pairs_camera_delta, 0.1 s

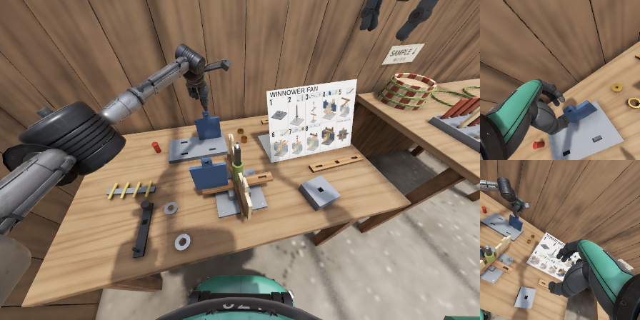R 235 -217 255, -6 66 75, -22 -74 64, 52, tips 15 13 124, 23 80 126, 7 80 126, -10 41 65, -22 39 59. L -144 -227 661, 1 67 74, 23 72 -66, 30, tips 15 -24 124, 24 -70 125, 6 -69 125, -10 -40 66, -21 -39 60. Base. Head 1 42. Camera 560, 0 -66 -75

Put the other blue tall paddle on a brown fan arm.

R: position x=+0 y=+0 z=+0 thumb thumb_x=+0 thumb_y=+0 thumb_z=+0 index index_x=+0 index_y=+0 index_z=+0 middle middle_x=+0 middle_y=-1 middle_z=+0 ring ring_x=+0 ring_y=+0 ring_z=+0 little little_x=+0 little_y=+0 little_z=+0 | L: position x=-4 y=+6 z=+20 rotation rx=+0.6 ry=-0.2 rz=+0.1 grip=+1 thumb thumb_x=+0 thumb_y=+0 thumb_z=+0 index index_x=+0 index_y=+0 index_z=+0 middle middle_x=+0 middle_y=+0 middle_z=+0 little little_x=+0 little_y=+0 little_z=+0 | base forward=+0 left=+0 turn_left=+0.0
